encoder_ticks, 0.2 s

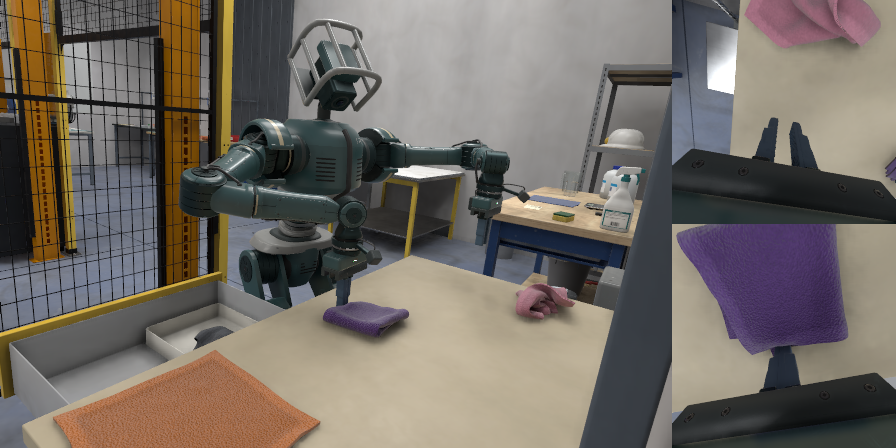R joints 73 54 -87 117 -103 85 -129, 392 -207 175, 0 1 -100, 21 -98 -1, 0. L joints 97 48 -94 101 -85 91 -115, 469 219 288, 0 1 -100, 21 -98 -1, 18. Torso joints 376. Base. Camera 1024 -820 568, -72 65 -24, 66 75 8
2880,2661,1064,3381,871,3015,584,0,3150,2589,980,3193,1076,3082,739,18,376,0,0,2048

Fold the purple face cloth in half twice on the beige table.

2891,2667,1069,3389,880,3029,585,0,3150,2589,980,3193,1076,3082,739,18,377,0,0,2048
